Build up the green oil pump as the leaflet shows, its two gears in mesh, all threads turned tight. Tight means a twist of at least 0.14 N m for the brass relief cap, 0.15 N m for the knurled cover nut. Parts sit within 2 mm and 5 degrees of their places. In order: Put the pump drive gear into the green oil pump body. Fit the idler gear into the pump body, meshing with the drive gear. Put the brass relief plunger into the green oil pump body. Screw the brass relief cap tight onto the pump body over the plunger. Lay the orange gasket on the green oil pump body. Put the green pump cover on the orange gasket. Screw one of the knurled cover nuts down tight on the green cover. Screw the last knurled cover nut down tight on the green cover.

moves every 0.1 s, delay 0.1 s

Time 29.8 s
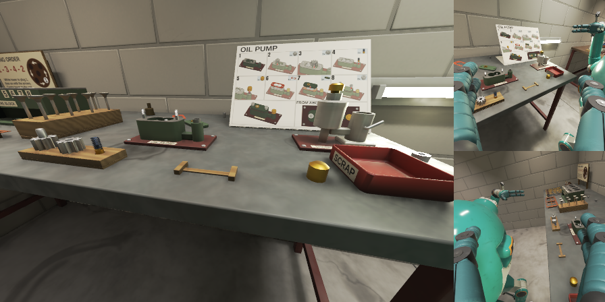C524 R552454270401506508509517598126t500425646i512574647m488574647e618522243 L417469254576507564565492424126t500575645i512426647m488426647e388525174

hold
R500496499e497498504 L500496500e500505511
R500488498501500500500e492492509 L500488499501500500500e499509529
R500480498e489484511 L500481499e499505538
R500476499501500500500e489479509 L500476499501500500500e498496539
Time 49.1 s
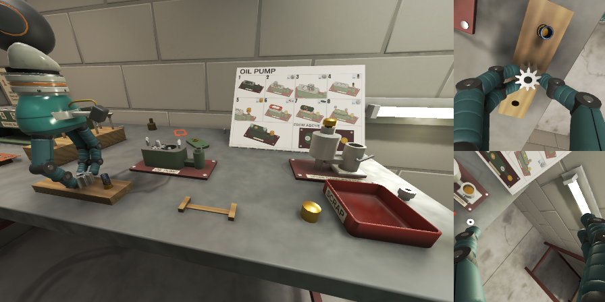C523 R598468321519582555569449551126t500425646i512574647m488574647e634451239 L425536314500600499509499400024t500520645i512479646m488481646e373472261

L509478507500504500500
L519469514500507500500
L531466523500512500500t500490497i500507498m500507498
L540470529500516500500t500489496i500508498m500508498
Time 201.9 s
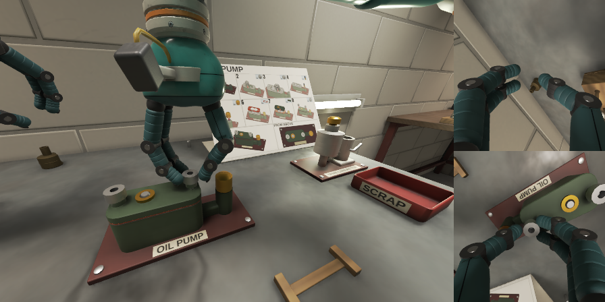C523 R485525294500600500400500508016t500483645i512516647m488516647e560470296 L416507312489583555471550419023t500521645i512480647m488481646e363450235

R500500500500508500500t500500501i500498499m500499499
R500500500500516499500t500505498i500494498m500495498
R500500499500533499500t500511495i500490496m500491496
R500500499500550499500t500510495
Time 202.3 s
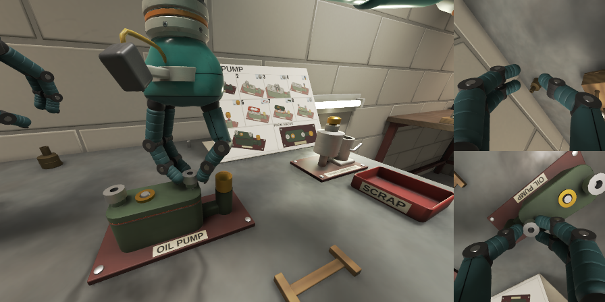C523 R484525294500600500404500527013t500484646i512515647m488514647e560470296 L416507312489583555471550419023t500521645i512480647m488481646e363450235

R500500500500557499500t500510496i500491497
R500499500499558498500
R499499500499559498500t500510496m500492498
R499500500500559498500t500512495i500490497m500491497
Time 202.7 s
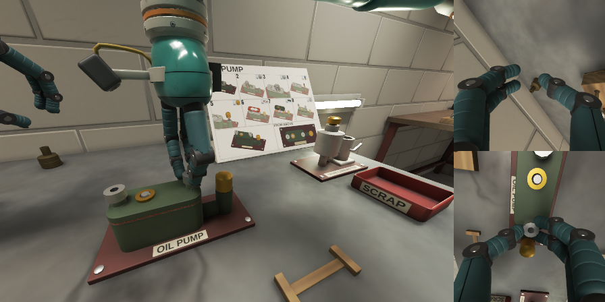C523 R484525294500600500457500590011t500485645i512513646m488513646e560471296 L416507312489583555471550419023t500521645i512480647m488481646e363450235

R500500500500559499500t500511496i500492498m500493498
R500500500500559499500t500510496i500493498
R500500501500559498500
R499500501500558498500t500512495i500492497m500493497
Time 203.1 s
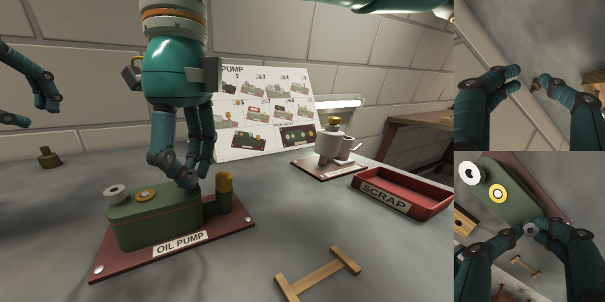C523 R484525294500600500543500590011t500485645i512513647m488513646e560471296 L416507312489583555471550419023t500521645i512480647m488481646e363450235

R500500501500558498500t500514494i500491496m500492497
R500500501499559499500i500490496m500491496
R500500502500559499500t500515493
R500500502500558498500t500513494i500492497m500492497
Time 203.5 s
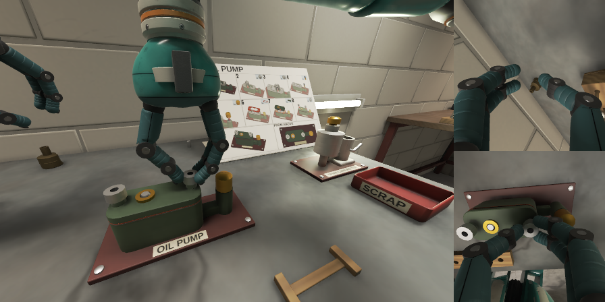C523 R484525294500600500597500524010t500485645i512512646m488512646e559472296 L416507312489583555471550419023t500521645i512480647m488481646e363450235

R501500501500559498500t500514494i500491497m500491497
R501500501500559499500t500515493i500490496
R501500502500558499500m500490496
R502500501499558498500
